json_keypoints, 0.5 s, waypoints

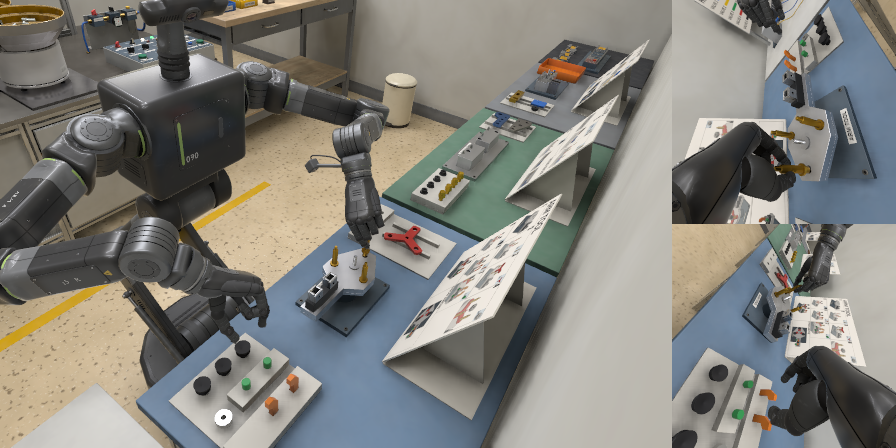R 490 -276 997, 41 -11 -91, 26 96 0, 22, tips 15 21 124, 15 73 125, 6 44 74, -10 41 66, -21 39 60. L 511 73 973, 36 17 -92, -47 88 -2, 1, tips 15 -35 124, 16 -57 125, 7 -45 63, -10 -42 56, -22 -42 51. Base. Camera 847 -593 1613, -42 66 -63, 81 58 7
{"right": {"points": [440.5, -263.0, 1105.4, 484.0, -296.5, 996.7, 495.1, -255.7, 996.8], "thumb": [15.1, 20.8, 124.4], "index": [15.2, 72.7, 125.2], "middle": [6.2, 43.6, 74.0], "ring": [-9.7, 40.6, 66.1], "little": [-21.5, 39.1, 59.8]}, "left": {"points": [468.1, 52.3, 1083.2, 506.0, 82.1, 972.8, 515.7, 63.8, 973.2], "thumb": [15.3, -35.5, 124.2], "index": [16.2, -57.3, 125.4], "middle": [6.7, -45.1, 63.1], "ring": [-10.4, -42.1, 56.1], "little": [-21.9, -41.8, 50.8]}, "base": [0.0, 0.0, 0.000]}

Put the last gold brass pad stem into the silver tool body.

{"right": {"points": [440.5, -263.1, 1105.3, 484.0, -296.9, 996.6, 495.2, -255.7, 996.7], "thumb": [15.3, 20.2, 123.9], "index": [15.0, 72.9, 125.2], "middle": [6.1, 43.6, 74.1], "ring": [-9.7, 40.6, 66.2], "little": [-21.3, 39.1, 59.9]}, "left": {"points": [468.4, 51.4, 1076.6, 506.4, 80.9, 966.2, 515.8, 63.2, 966.5], "thumb": [16.8, -46.4, 121.0], "index": [17.8, -47.4, 122.0], "middle": [6.7, -45.2, 63.1], "ring": [-10.5, -42.0, 55.9], "little": [-21.4, -41.8, 50.6]}, "base": [0.1, 0.0, 0.000]}
